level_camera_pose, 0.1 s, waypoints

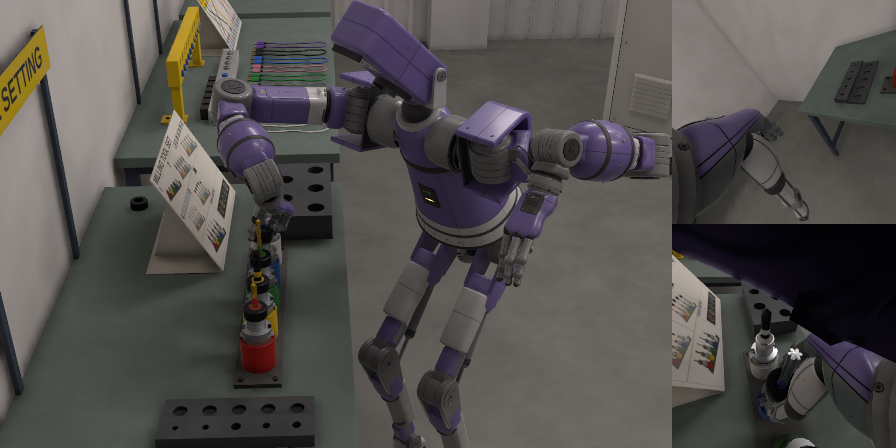R -186 1059 1787, -37 92 8, 60 18 78, 54, tips 15 12 124, 24 81 125, 6 81 125, -10 40 66. L 322 895 1391, 0 100 0, 55 0 83, 96, tips 15 12 123, 21 -106 124, 4 -106 125, -13 -107 122. Base. Camera 1217, -1 50 86, 100 1 0
R454765697463592508560518578054t500500500i500500500m500500500r500500500 L581724598500600500555500583096t500500500i500500500m500500500r500500500 B500500500

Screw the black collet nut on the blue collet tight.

R454764697462593498539517591051t500503500i499497500m500497500 B500500501
